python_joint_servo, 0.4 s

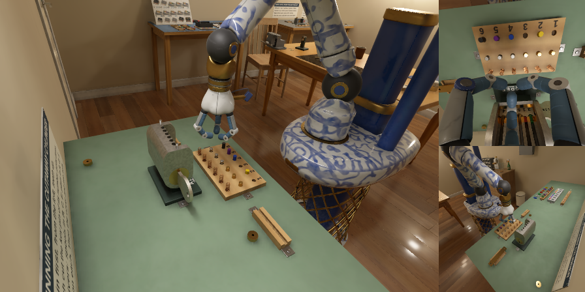R joints 58 29 58 115 -30 54 -38, 453 -73 122, 0 0 -100, 58 82 0, 18, tips 0 -17 133, 15 9 133, -15 8 133. Torso joints 494. Base. Camera 767 443 514, -44 -69 -58, -87 49 7
arm.servo_j([1.009, 0.500, 1.020, 2.002, -0.532, 0.936, -0.670])
arm.gripper.move(0.018)
arm.move_thumb(0.000, -0.017, 0.133)
arm.move_index(0.015, 0.009, 0.133)
arm.move_middle(-0.015, 0.008, 0.133)
torso.move(0.494)
base.move(0.000, 0.000, 0.000)

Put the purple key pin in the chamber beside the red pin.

arm.servo_j([1.143, 0.483, 0.977, 2.264, -0.640, 0.701, -0.686])
arm.move_index(0.014, 0.009, 0.133)
arm.move_middle(-0.015, 0.008, 0.132)
